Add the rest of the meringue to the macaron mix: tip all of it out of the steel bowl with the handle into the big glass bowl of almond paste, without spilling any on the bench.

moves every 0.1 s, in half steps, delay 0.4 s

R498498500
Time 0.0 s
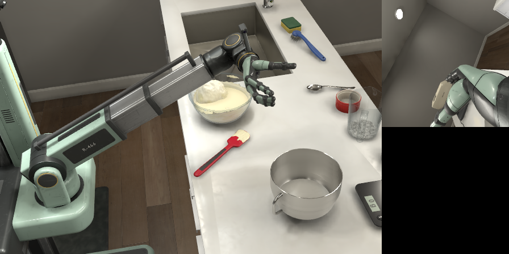C539 R541680504580487441443514419096t515488623i521606624m504606625r487607622e494696551

hold
R496500497498498500500t500503501i500497501m500496500r500496500
R496500497496496499500t500507501i500493501m500493500r500493500
R495504495488492500500t500510501i500490501m500490500r500490500
R493508495480490500500t500511500i500490500m500490500r500490500
R491514492471484501500t500510500i500490500m500489500r500490500
R490516490465482504500t500510500i500490500m500489500r500490500
R488520488462478506500i500497500m500498500r500494500
R490524490460478509500t501519499i500491500m500495500r500496500
R488528490460478509500t500502500i500499500m500498500
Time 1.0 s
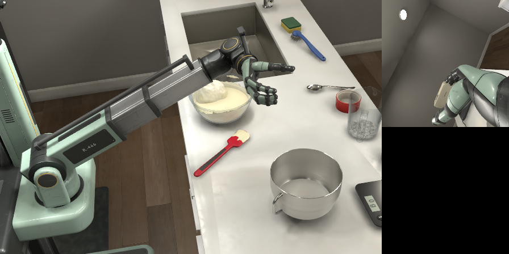C539 R541681503582483446446508416078t515500624i521593626m504594625r488594622e491702549

R490530490459480511500t500506500i500495500m500496500
R488532490461480513500t499493500i500502500m500499500r500499500
R490534488460480517500
R488536490462480520500t500495500
R490538490464480520500
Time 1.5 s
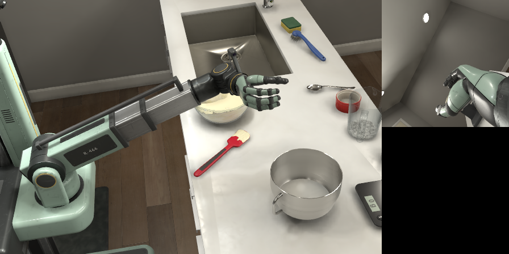C539 R539686502590475465460481410055t515514624i521583626m504585625r488586622e480716539

R490540490466480522500
R490542490465482524500
R490544490465482526500
R490544490465482526500
R491544492467482529500
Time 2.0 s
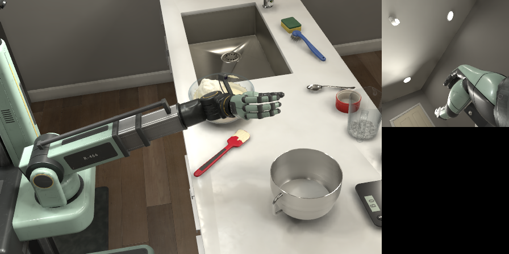C539 R538693501597479486477452415060t515509624i521585626m504585625r488585622e470727527

R491546492468484531500
R493546493470486531500
R493546493472486534500
R493546493472486534500
R493546493471486536500
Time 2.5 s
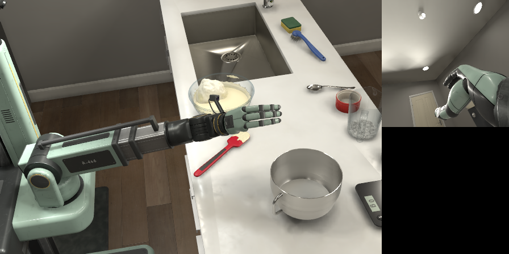C539 R537704500600497502499429429060t515509624i521585626m504585625r488585622e461733517

R493548495473486536500
R495548495473488536500
R495548495475488536500
R495548495475490538500
R497546495477490541500
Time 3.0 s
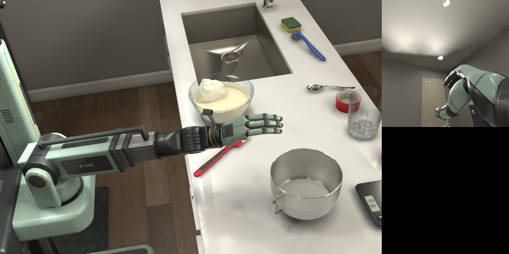C539 R536715499597523510524419447060t515509624i521585626m504585625r488585622e455733509

R497546495479492541500
R499544496479492541500
R498544498479492541500
R498540498479492541500
R500538500481494541500
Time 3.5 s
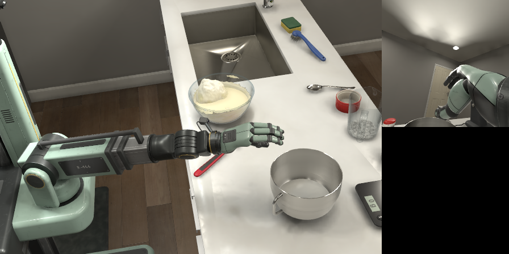C539 R535727499586550511551421466060t515509624i521585626m504585625r488585622e453730504

R500538500480494543500
R502536500482496544500
R502532500482496542500
R502526500486498536500
R500520500489498528500
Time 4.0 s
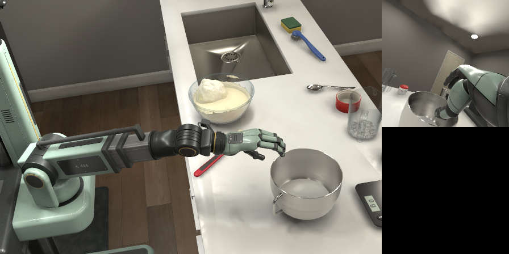C539 R535737498566575505574436480060t515509624i521585626m504585625r488585622e457724503

R500512500492500521500
R498506500494500513500
hold
hold
hold
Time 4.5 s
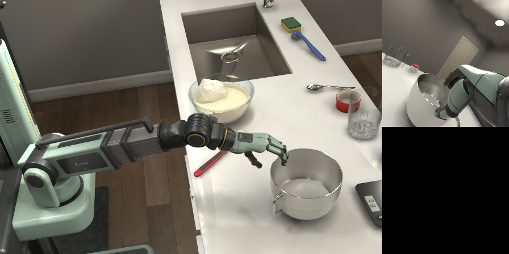C539 R534744498544590497589456488060t515509624i521585626m504585625r488585622e464719504

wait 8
Rt500501500
R496504499501500504500t500504500i500497500m500496500r500496500
R496512497502500511500t500505500i500496500m500495500r500495500
R499532496502500521500t500505500i500496500m500495500r500495500
R501552494505500529500t500504500i500495500m500495500r500495500
R503574492506500538500t500504500i500495500m500495500r500495500
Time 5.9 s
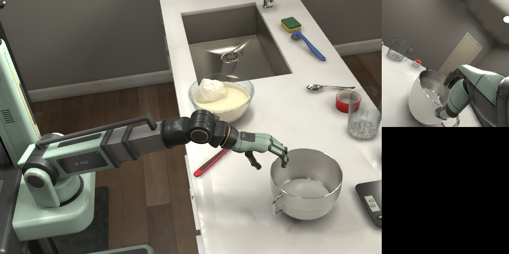C539 R534745498540591495591459489060t515510624i521585626m504584625r488585622e465718504

R505586493505500540500t500504500i500495500m500495500r500495500
R507588495504500537500t500504500i500494500m500495500r500495500
R507580497505500531500t500504500i500494500m500495500r500495500
R504566499502500521500t500504500i500494500m500495500r500495500
R502554498t500504500i500494500m500495500r500495500
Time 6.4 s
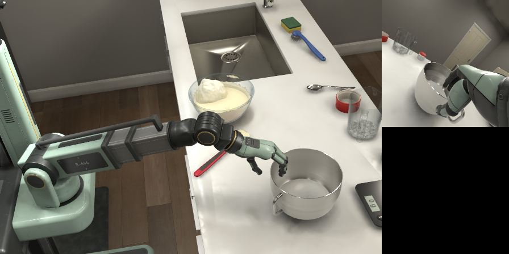C539 R534755497523597497597477488045t515516624i521577626m504576625r488577622e473720502

R500542500t500504500i500494500m500495500r500495500
R500532500t500504500i500494500m500495500r500495500
R498518500t500505500i500494500m500495500r500495500
Rt500505500i500494500m500495500r500500499
Rt500505500i500494500m500495500r500501500
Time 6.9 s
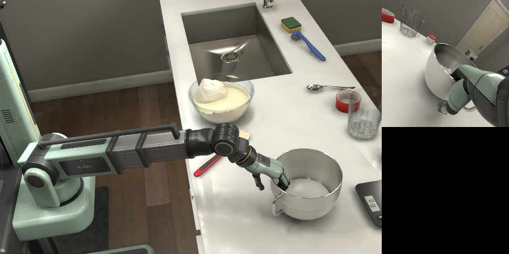C539 R535771497505600499599494488031t515522624i521568626m504568625r488569622e480728501

Rt499505500i500499500m500500499
Rt499505500i500499499m500500499
Rt500505500i500500499
Rt500505500
Rt500505500
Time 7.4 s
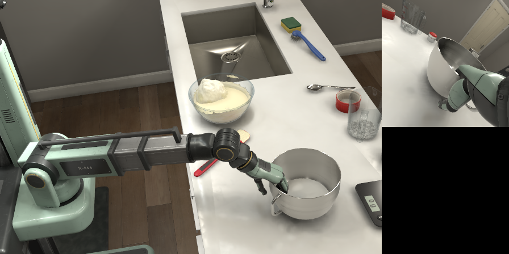C539 R535774497506600499599494488017t516529625i521561626m504562626r488567622e480730501

Rt500505500
Rt500505500
Rt500505500
Rt500503499i500497499r500499500
Rt501512495i500491498m500496499r500497499
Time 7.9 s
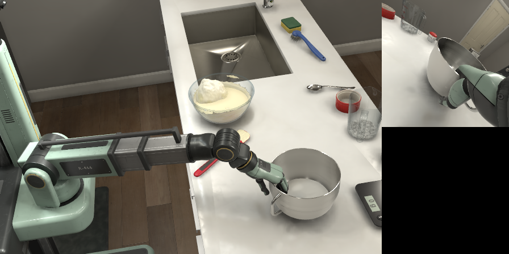C539 R535774497505600499599495488010t515537625i521561626m504563625r488567622e480730501

R498500500t503523488i499485494m500493497r500496499
Rt504530483i499480492m500490496r500495498
Ri499481491
Ri499481492
hold
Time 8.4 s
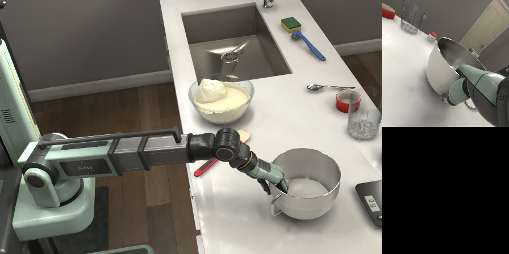C539 R535775497505600499599495488000t516545623i521559625m504561624r488565621e480730501

hold
R496500499502500500500
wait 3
R498488500
R498474502500500500500
R497448506500500498500
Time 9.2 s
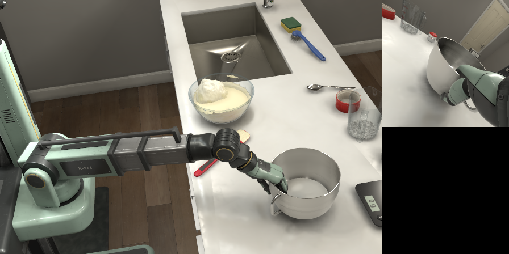C539 R535774497505600499599495488000t517545623i523558625m504561624r487564621e480730501

R494420513499498494500
R487396528498494489500t502531482m501494497
R482382544497486483500t502534481i496485493m500499500r500499500
R475376561497474483500t502534480
R474384568497464485500i498485493
R473400572495456491500t502533481i501486494m500498499r500499500
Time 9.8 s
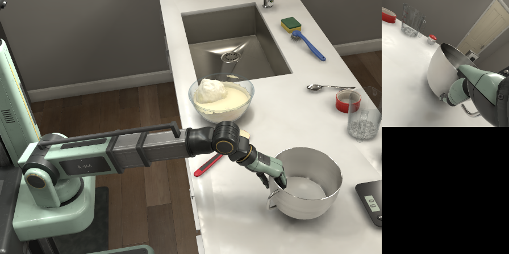C539 R534764498506600499599494489000t517542624i523556624m504556623r488561620e479722503

R475418573495454495500
R475432571490454498500t501533481r500499500
R478442567488456500500
R478448567484456501500
R478452565484458501500r500498500
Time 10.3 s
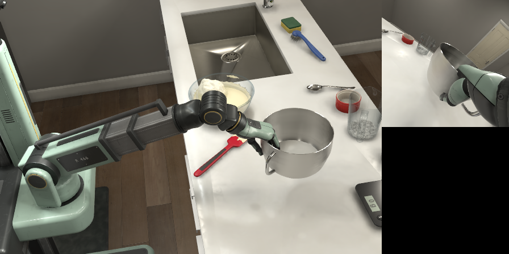C539 R530743513512599499598488514000t517542624i521555624m504557624r488560620e474705509

R476456565482458499500t500533481
R477460563480460498500
R476462565478460496500
R477464563478460496500r501497499
R475466563477462494500
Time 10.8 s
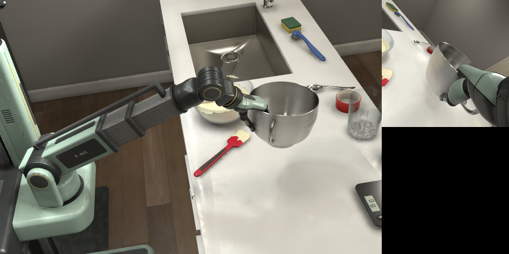C539 R525733526510599490589495545000t517542624i521555624m504557623r488560620e474695517

R475470563477462494500
R475472561475464492500i499487494
R475474561473466489500t499533481
R475476559472468487500m501497499
R473478558472468487500
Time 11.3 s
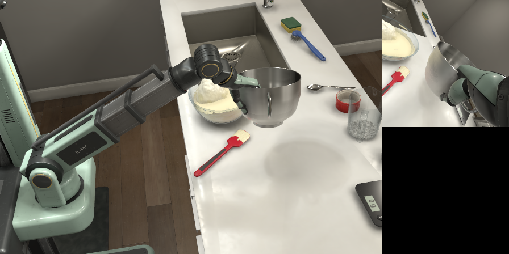C539 R521726539516596476572506569000t517542624i521555624m504558624r488561621e473688529

R474480556470472485500r500493497
R474482554471474481500i499489495
R477484551469478478500t503533481i499491496
R477488549470482476500
R478492543467486478500
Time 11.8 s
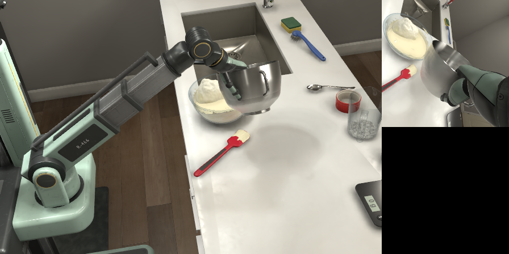C539 R516722551530587460554519582000t514542624i521554623m505559625r488566622e468685543

R479494539466492476500
R482496531467496478500t504532482
R486496524471498479500r500490496
R489496516478500484500
R492496509486500487500
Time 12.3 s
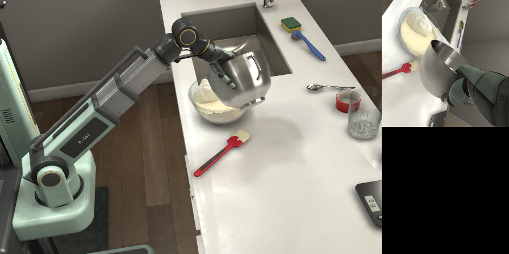C539 R513720561548569445547533582000t513542623i521554624m505560625r488566622e458687558

Rt505532482
hold
hold
Ri499491496
hold
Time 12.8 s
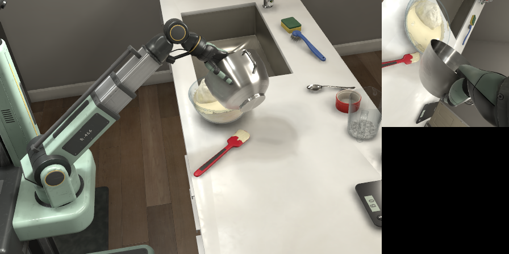C539 R511720564554553435551541576000t514542623i521554624m505560625r488567622e453692567

Rr501489496
hold
R496494497t506532482
R494494497
Rr500489495
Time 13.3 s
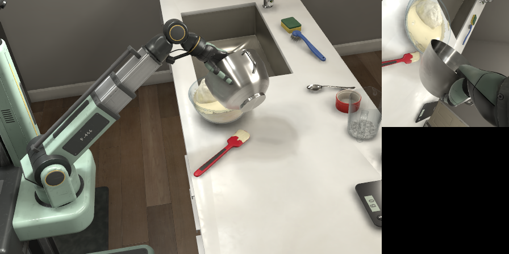C539 R511720564554553435551541576000t514542623i520554624m505560625r488567622e453692567

Ri500491497
hold
Rr500490496
Rr500491496
Rt506532482
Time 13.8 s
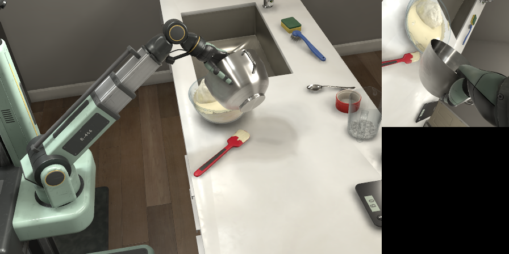C539 R511720564554553435551541576000t514542623i520554624m505560625r488567621e453692566

Ri500492496
Rm499494497
Rr499491497
Rt507531482
hold
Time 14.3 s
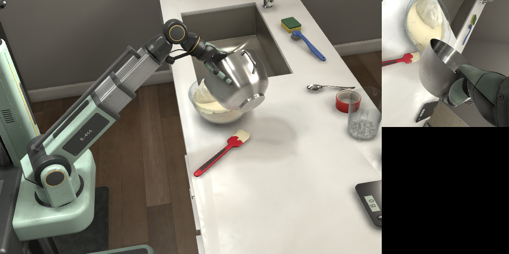C539 R511720564554553435551541576000t514543623i521554624m505561625r489568620e453692566

hold
hold
hold
hold
hold
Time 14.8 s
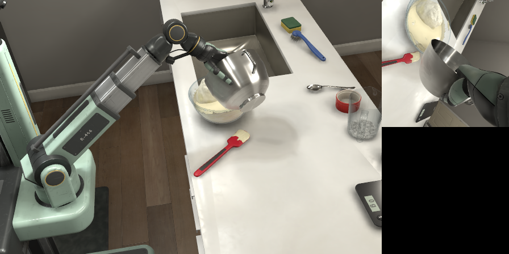C539 R511720564554553435551541576000t515543623i521555624m504561625r488568620e453692566

hold
hold
hold
hold
hold
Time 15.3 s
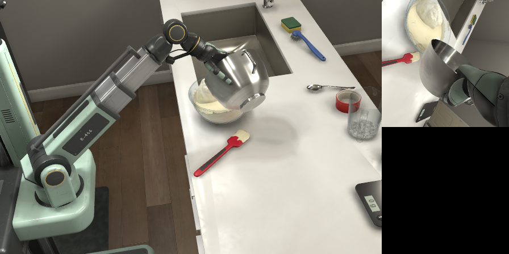C539 R511720564554553435551541576000t515543623i521555624m504561625r488568620e453692566

R496492501499500496500
R493490507493500493500
R489486516486500489500
R486486524482500485500
R483486529478500484500
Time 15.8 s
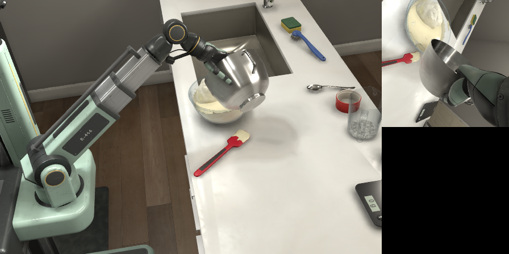C539 R511720564554553435551541576000t515543623i521555624m504561625r488568620e453692567

R483488529479500482500t507531483i499492497m500492497r500490496
R485488526480498484500
R486490522484498487500
R489492518488498488500
R489494514490500490500
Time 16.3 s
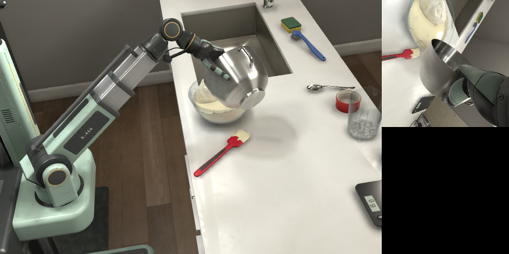C539 R509717569558538428554548569000t515543623i521555624m504561625r487568620e448695575

R492494513492500490500
R492494509493502493500
R492494509493500493500
R493496507495500493500
R493496505495500493500
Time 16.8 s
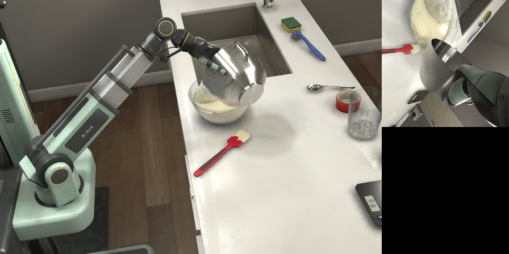C539 R507716573561526425557551564000t515543623i521556624m504562625r487568620e445698581

R493496503497500493500
R493496503497500493500
R493496505497500493500
R495496505497500493500
R495496505497500493500
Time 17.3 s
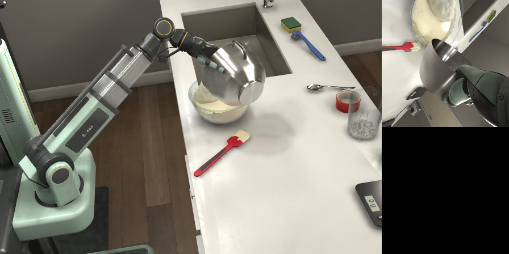C539 R506716575562520424559553561000t515543623i521555624m504562625r487568620e443700583

R495494503497500493500
R493496503497500493500
R493496503497502493500
R493496503497502493500
R493496503497500495500
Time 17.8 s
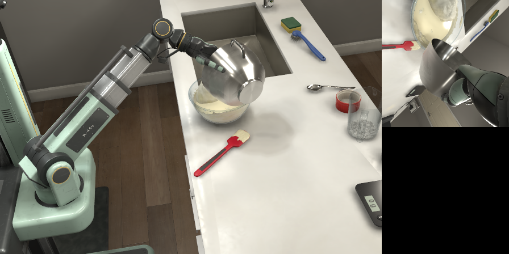C539 R506716576562516423560553560000t515543623i521556624m504562625r487568620e442702585

R493496503497500495500
R493496503495500495500
R495496503495500493500t508530483i499493497m501491496r501490496
R495498503
R493498503497500493500
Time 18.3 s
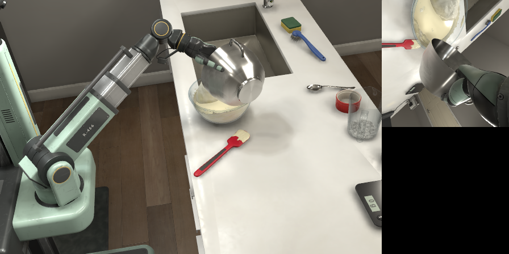C539 R505716577562512422561554557000t515543623i521556624m504562625r487568620e441703587

R493498503497500493500
R493496503497502493500
R495496503497502493500
R493496503497502493500
R493496503497500495500
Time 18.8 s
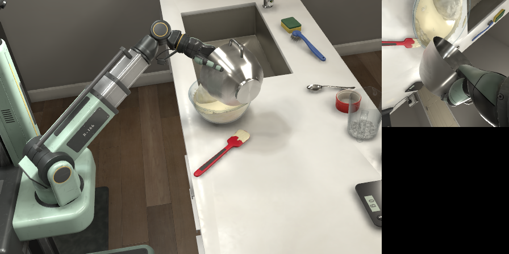C539 R504716578562508422563555555000t515544623i520556624m505562625r488569620e440705588

R493496503497500495500i500492498m499489496r500490496
R495496503497500495500
R495498503495500493500
R493498503
R494496501495500493500
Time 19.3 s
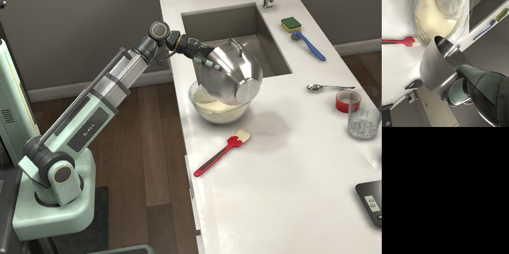C539 R504716579562503421564556553000t515544623i520556624m505563625r488569620e439706590

R494496501
R493496503497500493500t508529484m500489495r500491497
R493496503497500493500
R493496503495500493500
R493496503
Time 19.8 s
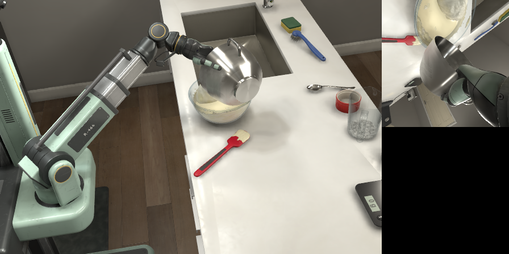C539 R503717580562499421565556551001t515544623i520556625m505563625r488569619e438708592

R495496503497502493500
R496498501497502493500
R496498501495502493500
R494498501
R493496503495500495500
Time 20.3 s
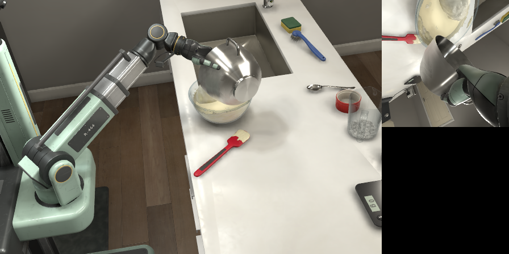C539 R502717581561495421567556549001t516544623i521556625m505563625r488569619e437710593

R493496503497500493500
R493496503495500493500
R493496503497500493500
R493496503497500493500
R495496503497500493500
